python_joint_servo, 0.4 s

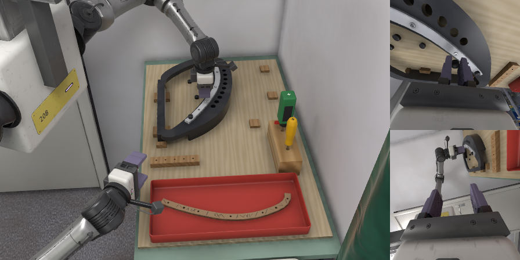R joints 15 44 -34 133 99 -43 43, 345 -69 244, 5 99 -14, -1 -14 -99, 60. L joints 47 82 -70 121 73 -74 62, 361 422 117, -1 -1 -100, 37 -93 0, 16. Torso joints 359. Base. Camera 738 -718 1084, -25 68 -69, 95 33 -2
right.servo_j([0.258, 0.768, -0.590, 2.318, 1.735, -0.745, 0.747])
right.gripper.move(0.060)
left.servo_j([0.816, 1.432, -1.219, 2.114, 1.283, -1.288, 1.086])
left.gripper.move(0.016)
torso.move(0.359)
base.move(0.000, 0.000, 0.000)

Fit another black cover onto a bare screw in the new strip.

right.servo_j([0.256, 0.769, -0.590, 2.318, 1.737, -0.745, 0.744])
left.servo_j([0.875, 1.417, -1.299, 2.094, 1.271, -1.265, 1.091])
left.gripper.move(0.000)
